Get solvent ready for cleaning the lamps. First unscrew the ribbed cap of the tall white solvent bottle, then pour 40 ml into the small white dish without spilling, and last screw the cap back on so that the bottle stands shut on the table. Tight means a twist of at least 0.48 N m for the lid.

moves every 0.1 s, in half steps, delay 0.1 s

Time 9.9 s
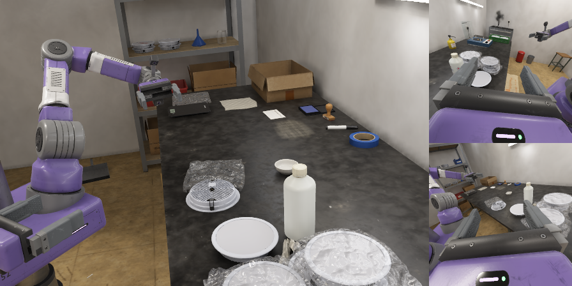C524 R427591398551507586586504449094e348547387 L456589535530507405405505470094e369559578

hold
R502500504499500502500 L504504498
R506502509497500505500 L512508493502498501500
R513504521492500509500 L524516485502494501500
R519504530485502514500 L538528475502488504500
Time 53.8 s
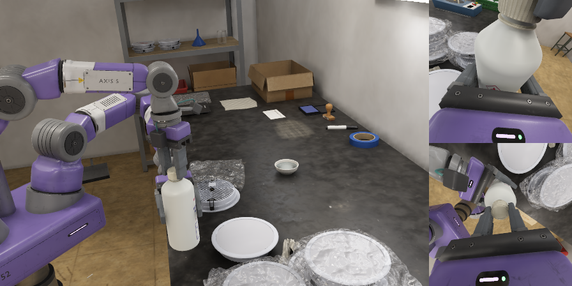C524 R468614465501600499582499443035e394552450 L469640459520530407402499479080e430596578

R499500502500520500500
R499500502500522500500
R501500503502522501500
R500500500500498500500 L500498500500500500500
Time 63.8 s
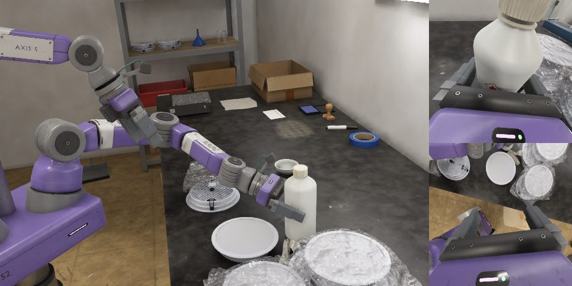C524 R456590463540591507555482419094e360527442 L551654480585530456454499411094e449619558

R500500500 L442480529500500500500e471460546
L429476537e458462556
L425464539
L430450535
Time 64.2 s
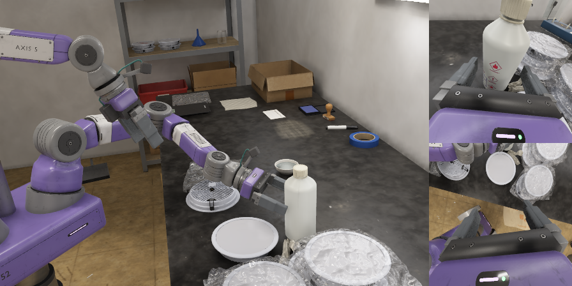C524 R456590463540591507555482419094e360527442 L539650487585530456455499411094e442611567

L441440530
L454434525
L467440516
L479460510
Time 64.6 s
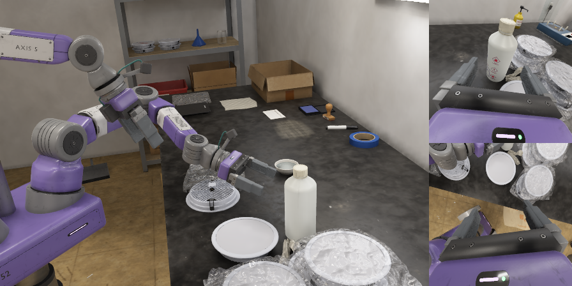C524 R456590464540591507555482419094e360527442 L526638494585530456455499411094e432599577

L491478506
hold
L500498500
hold
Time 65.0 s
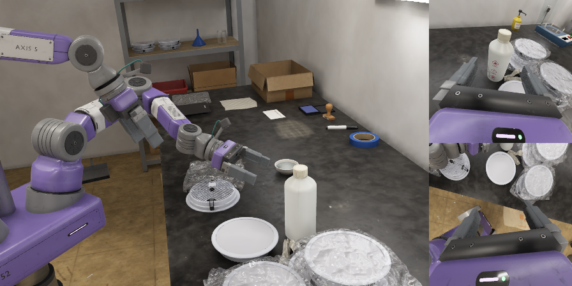C524 R456590464540591507555482419094e360527442 L523632495585530456455499411094e429594579

hold
hold
hold
hold
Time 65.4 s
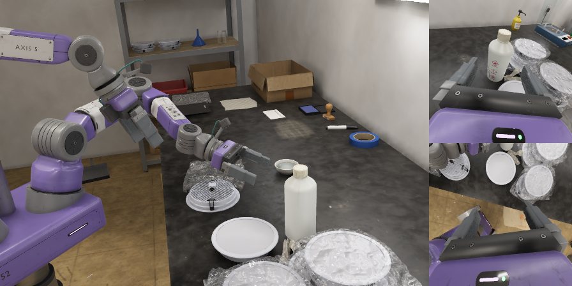C524 R456590464540591507555482419094e360527442 L523632495585530456455499411094e429594579

hold
hold
hold
hold
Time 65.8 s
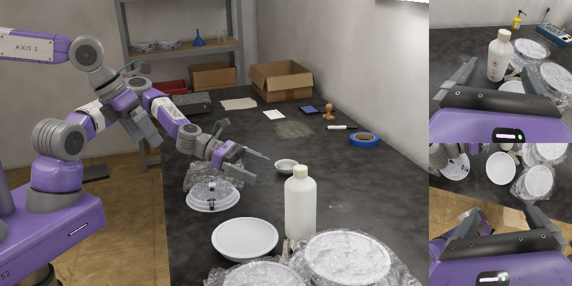C524 R456590464540591507555482419094e360527442 L523632495585530456455499411094e429594579

hold
hold
hold
hold
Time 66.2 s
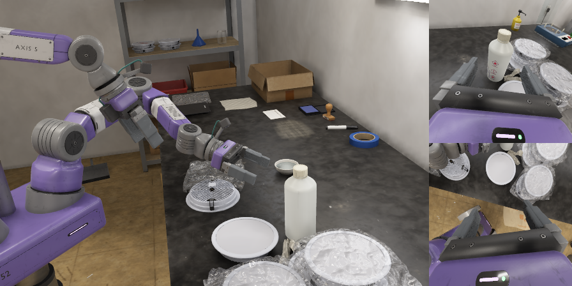C524 R456590464540591507555482419094e360527442 L523632495585530456455499411094e429594579

hold
hold
hold
hold
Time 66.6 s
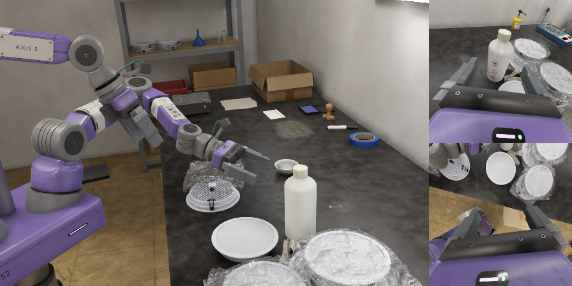C524 R456590464540591507555482419094e360527442 L523632495585530456455499411094e429594579

done
